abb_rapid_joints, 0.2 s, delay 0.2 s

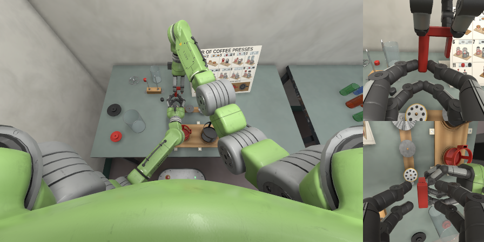R joints -21 36 45 17 131 143 -32, 558 15 244, -26 3 -97, -97 3 26, 33, tips 18 -25 146, 18 25 146, -18 25 147, -18 -25 147. L joints -39 -12 -1 99 93 46 -21, 536 30 172, 98 0 -21, 0 -100 0, 7, tips 18 10 146, 18 -13 146, -18 -5 145, -18 4 145. Torso joints 829. Base. Head 0 66. Camera 94 0 852, 40 0 -91, 0 -100 0
T_ROB_R: MoveAbsJ [-20.8,35.6,44.7,17.0,130.9,143.3,-32.2], vmax, fine, tool0;
T_ROB_R: g_MoveTo 33.3;
T_ROB_R: Set_thumb [18.2,-24.6,146.5];
T_ROB_R: Set_index [18.4,24.8,146.4];
T_ROB_R: Set_middle [-18.4,25.0,146.7];
T_ROB_R: Set_ring [-18.4,-24.8,147.0];
T_ROB_L: MoveAbsJ [-38.9,-11.7,-0.8,99.4,92.8,46.0,-21.4], vmax, fine, tool0;
T_ROB_L: g_MoveTo 7.2;
T_ROB_L: Set_thumb [18.1,10.0,145.8];
T_ROB_L: Set_index [18.4,-13.2,145.8];
T_ROB_L: Set_middle [-18.4,-5.1,145.1];
T_ROB_L: Set_ring [-18.4,4.4,144.7];
Set_torso [828.9];
Set_base [0.0,0.0,0.0];
Set_head [0.0,66.0];

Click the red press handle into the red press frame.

T_ROB_R: MoveAbsJ [-20.8,35.4,44.5,17.4,131.1,143.0,-32.0], vmax, fine, tool0;
T_ROB_R: g_MoveTo 28.4;
T_ROB_R: Set_thumb [18.2,-21.1,146.5];
T_ROB_R: Set_index [18.4,21.8,146.3];
T_ROB_R: Set_middle [-18.4,21.0,146.7];
T_ROB_R: Set_ring [-18.4,-19.8,147.0];
T_ROB_L: g_MoveTo 0.0;
T_ROB_L: Set_thumb [18.0,-15.0,131.7];
T_ROB_L: Set_index [19.4,24.7,121.8];
T_ROB_L: Set_middle [-18.4,28.8,121.2];
T_ROB_L: Set_ring [-18.4,-28.6,121.7];
Set_base [0.1,0.1,0.0];
Set_head [0.0,65.9];
